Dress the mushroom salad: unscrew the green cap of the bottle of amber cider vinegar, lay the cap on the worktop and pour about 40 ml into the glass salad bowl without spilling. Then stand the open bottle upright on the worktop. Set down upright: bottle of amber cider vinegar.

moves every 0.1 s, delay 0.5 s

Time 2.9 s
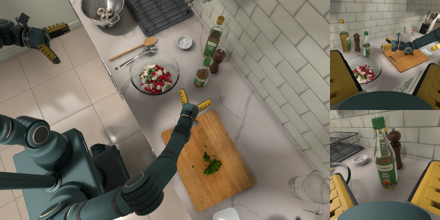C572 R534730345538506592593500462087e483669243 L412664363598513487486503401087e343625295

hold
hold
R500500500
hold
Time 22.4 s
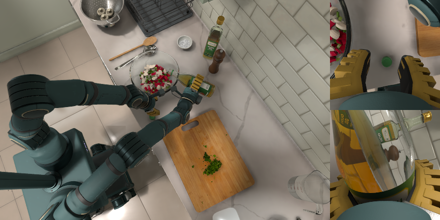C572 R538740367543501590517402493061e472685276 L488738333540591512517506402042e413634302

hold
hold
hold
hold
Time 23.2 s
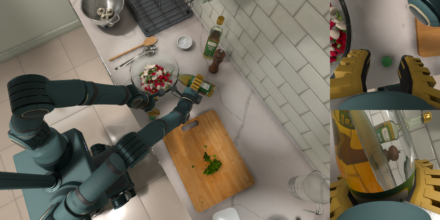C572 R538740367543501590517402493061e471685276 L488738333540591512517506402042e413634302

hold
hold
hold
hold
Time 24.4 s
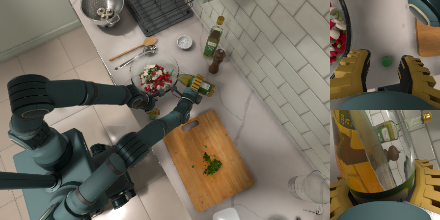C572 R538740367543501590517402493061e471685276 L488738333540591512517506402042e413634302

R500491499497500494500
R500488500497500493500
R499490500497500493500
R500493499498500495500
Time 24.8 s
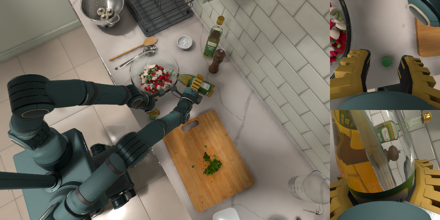C572 R538740367543501590517402493061e471685276 L488738333540591512517506402042e413634302

R500495500499500497500e496498503
R500496500
hold
hold
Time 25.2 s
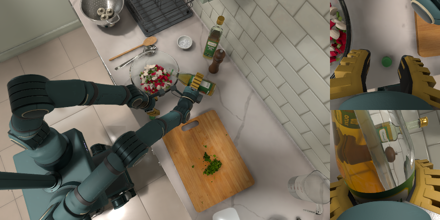C572 R538737367543501590508400497061e470684276 L488738333540591512517506402042e413634302

hold
hold
hold
hold
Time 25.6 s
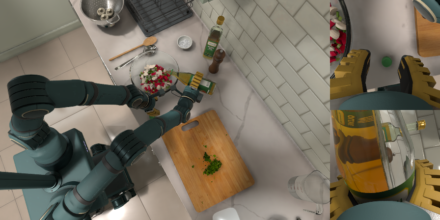C572 R538735367543500590504400498061e469683277 L488738333540591512517506402042e413634302

hold
hold
hold
hold
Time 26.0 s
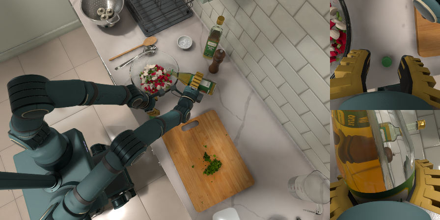C572 R538735367543500590504400498061e469683277 L488738333540591512517506402042e413634302

hold
hold
R499499500
R499504500501500504500
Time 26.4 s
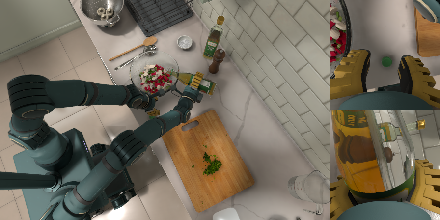C572 R538735367543500590504400498061e469683277 L488738333540591512517506402042e413634302

R499509500503500508500
R500510499503500508500
R499508500502500507500
R499504500501500504500
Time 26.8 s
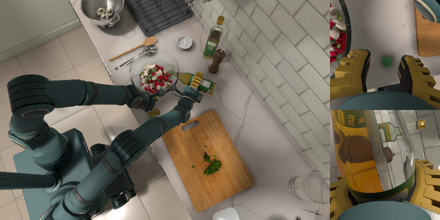C572 R538735367543500590504400498061e469683277 L488738333540591512517506402042e413634302

hold
hold
hold
hold
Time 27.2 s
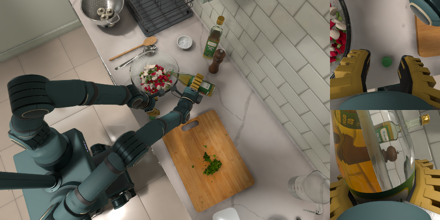C572 R538739367543501590514401494061e470685277 L488738333540591512517506402042e413634302

hold
R499498500
hold
hold
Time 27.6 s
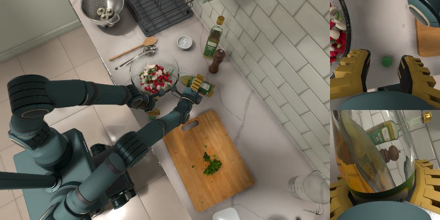C572 R538740367543501590517402493061e471685276 L488738333540591512517506402042e413634302

hold
R500498499501500502500
R500498499502500505500
R500498500503500510500
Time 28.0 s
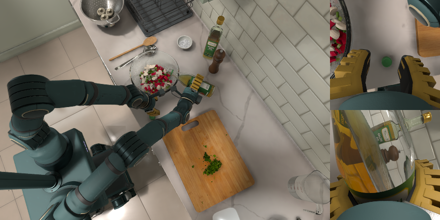C572 R537740367543501590517402493061e471685276 L488738333540591512517506402042e413634302

R500499500504500514500
R501498499506500516500
R501498499507500517500
R500496500507501517500
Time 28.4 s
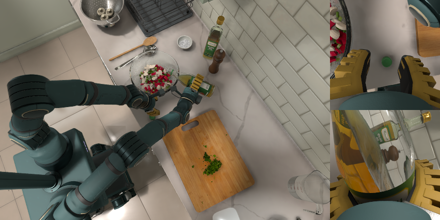C572 R537740367543501590519402492061e471685276 L488738333540591512517506402042e413634302

R500496499506502517500
R500496499506502517500
R501497499506501517500
R501497499507501517500
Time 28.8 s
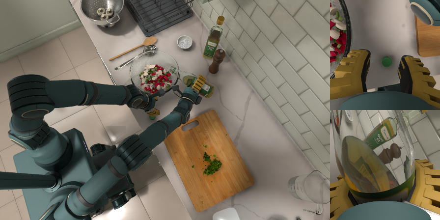C572 R538740367543503590539409484061e473685274 L488738333540591512517506402042e413634302

R501497500507502517500
R501498499508502517500
R501498499508501517500
R501500499507501517500
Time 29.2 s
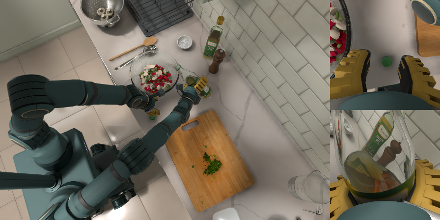C572 R538739366544505590561425474061e476684270 L488738333540591512517506402042e413634302

R501500500507502517500
R501502499508502518500
R500503499508501517500
R501506499507501516500
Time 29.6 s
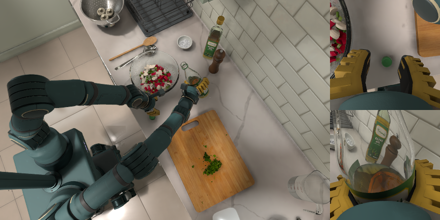C572 R539738366545505589577447465061e478685267 L488738333540591512517506402042e413634302

R500509500507502515500
R500514500506502512500
R500515500504501509500
R501515499502500505500
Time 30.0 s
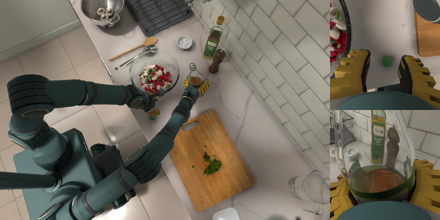C572 R539740366545507589587474458061e481687264 L488738333540591512517506402042e413634302

R500513499501500502500
R499509500
R499504500
hold
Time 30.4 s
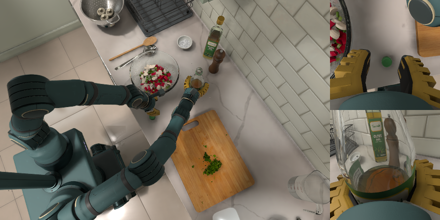C572 R540746366546507589589498454061e484693262 L488738333540591512517506402042e413634302

R500500499
hold
hold
hold
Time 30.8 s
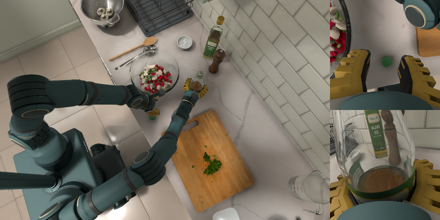C572 R539750366546506589589500454061e485697262 L488738333540591512517506402042e413634302

R500501500500500500516
hold
hold
hold
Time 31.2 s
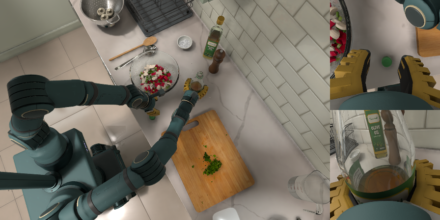C572 R540750366546506589589500454061e485697263 L488738333540591512517506402042e413634302

hold
hold
R499500498
R498499496
